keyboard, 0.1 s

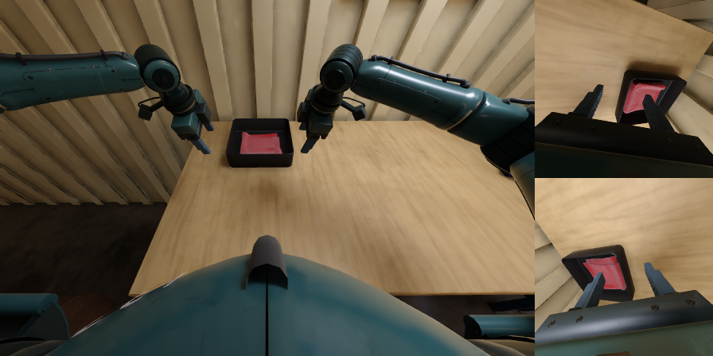R 107 304 430, -13 94 32, -2 32 -95, 70. L -171 304 426, 13 94 31, 1 -32 95, 70. Base. Head 0 48. Camera 1288, 0 74 67, 100 0 0

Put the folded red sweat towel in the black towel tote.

R> d1 r1 s2 L> a1 r1 s1
